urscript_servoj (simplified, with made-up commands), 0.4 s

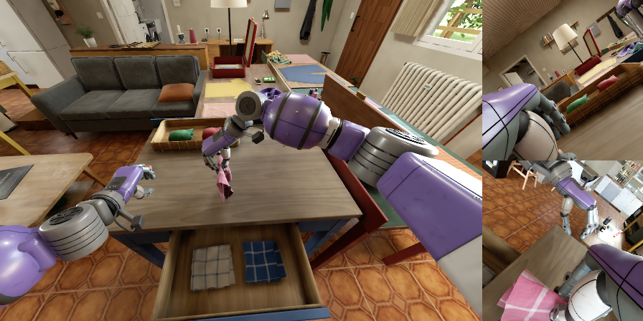R joints 97 23 -75 81 97 -67 -43, 513 35 949, 1 0 -100, -7 100 0, 0, tips 15 35 126, 25 48 125, 9 50 126, -10 43 56. L joints 44 73 -50 133 -10 -55 85, 483 247 932, 50 -1 -87, -87 0 -50, 26, tips 15 -26 124, 21 -68 125, 4 -68 125, -13 -68 122. Torso joints 443. Base. Head -5 45. Camera 162 -7 1330, 70 -6 -71, -9 -100 0
right: servoj([1.6966, 0.4016, -1.3064, 1.4208, 1.6872, -1.1661, -0.7433])
right: rq_move(255)
right: set_thumb([0.015, 0.035, 0.126])
right: set_index([0.025, 0.048, 0.125])
right: set_middle([0.009, 0.050, 0.126])
right: set_ring([-0.010, 0.043, 0.056])
left: servoj([0.7749, 1.2709, -0.8731, 2.3248, -0.1772, -0.9607, 1.4854])
left: rq_move(185)
left: set_thumb([0.015, -0.026, 0.124])
left: set_index([0.021, -0.068, 0.125])
left: set_middle([0.004, -0.068, 0.125])
left: set_ring([-0.013, -0.068, 0.122])
set_torso([0.443])
set_base([0.000, 0.000, 0.0000])
set_head([-0.0868, 0.7858])

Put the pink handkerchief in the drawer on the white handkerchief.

right: servoj([1.6787, 0.5452, -1.3508, 1.7493, 1.6178, -1.0943, -0.5223])
right: set_thumb([0.018, 0.063, 0.115])
right: set_index([0.020, 0.037, 0.120])
right: set_middle([0.005, 0.038, 0.120])
left: servoj([0.7741, 1.2698, -0.8737, 2.3228, -0.1781, -0.9605, 1.4852])
left: set_ring([-0.013, -0.068, 0.121])
set_head([-0.0874, 0.7886])
